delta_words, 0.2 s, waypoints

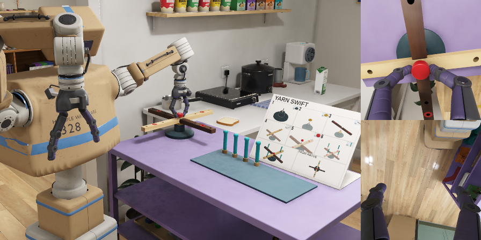R -257 379 979, 0 100 0, 55 0 83, 126, tips 0 -74 146, 0 74 147. L 5 599 1992, 0 100 0, -79 0 -61, 28, tips 0 22 145, 0 -22 146. Base. Camera 705, 0 30 95, 100 -1 0

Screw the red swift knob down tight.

R right 0 tipaway 0 L left 1 up 1 tipaway 0 close 13t500501500i500501500 B500500500
